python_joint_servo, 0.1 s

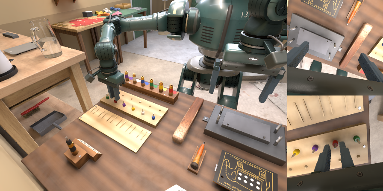R joints 83 73 -86 102 -93 87 42, 431 -390 43, 0 0 -100, -22 -98 0, 20. L joints 106 18 -89 82 -76 98 -114, 479 42 200, 0 0 -100, 0 -100 0, 110. Torso joints 309. Base. Camera 870 -54 455, -72 -32 -61, -37 93 -5
right.servo_j([1.446, 1.274, -1.499, 1.785, -1.616, 1.527, 0.729])
right.gripper.move(0.020)
left.servo_j([1.852, 0.310, -1.545, 1.436, -1.319, 1.715, -1.994])
left.gripper.move(0.110)
torso.move(0.309)
base.move(0.000, 0.000, 0.000)

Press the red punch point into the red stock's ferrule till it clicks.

right.servo_j([1.433, 1.273, -1.503, 1.781, -1.624, 1.511, 0.727])
